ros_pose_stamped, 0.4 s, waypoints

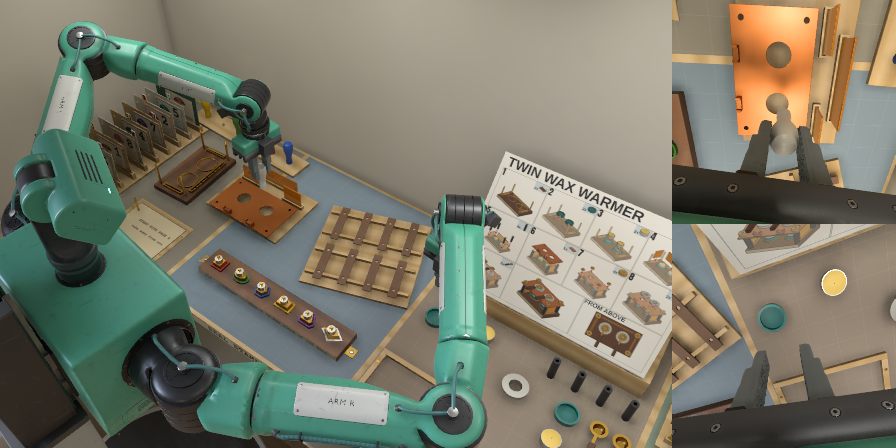R 603 -360 145, 0 0 -100, 0 -100 0, 32. L 561 179 143, 1 0 -100, 100 1 1, 25. Base. Camera -100 -763 1166, 47 49 -73, 71 -70 -1
right_pose: {position: {x: 0.6029, y: -0.3602, z: 0.1448}, orientation: {x: 1.000, y: 0.001, z: 0.000, w: 0.001}}
right_gripper: {position: 0.0317}
left_pose: {position: {x: 0.5609, y: 0.1792, z: 0.1432}, orientation: {x: 0.703, y: 0.712, z: 0.002, w: 0.002}}
left_gripper: {position: 0.0254}
base: {forward: 0.0000, left: 0.0000, turn_left: 0.000}

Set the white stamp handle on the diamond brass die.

right_pose: {position: {x: 0.6028, y: -0.3605, z: 0.1448}, orientation: {x: 1.000, y: 0.001, z: 0.000, w: 0.001}}
left_pose: {position: {x: 0.5114, y: 0.0507, z: 0.1430}, orientation: {x: 0.533, y: 0.846, z: -0.001, w: 0.002}}
left_gripper: {position: 0.0147}
base: {forward: 0.0001, left: 0.0001, turn_left: 0.000}
